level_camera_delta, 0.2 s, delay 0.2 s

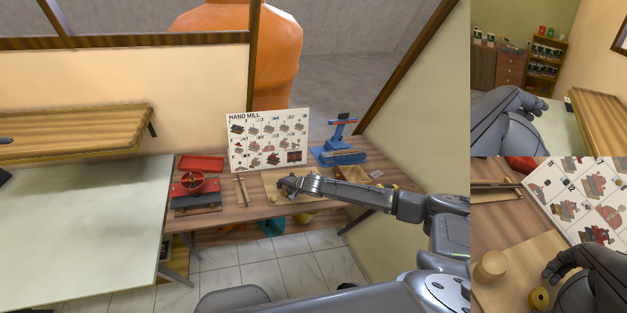R 224 637 389, 0 100 0, -41 0 91, 39, tips 13 13 104, 20 65 105, 5 65 105, -8 34 56, -18 33 51. L -467 186 198, -37 56 74, 90 0 44, 81, tips 13 10 103, 18 -89 104, 3 -89 105, -11 -90 102, -24 -88 86. Base. Head -9 46. Camera 668, 0 72 70, 100 0 0

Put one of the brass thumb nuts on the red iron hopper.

R500507500500500500501t500500500i500500500m500500500r501500500l500500499 L500500500
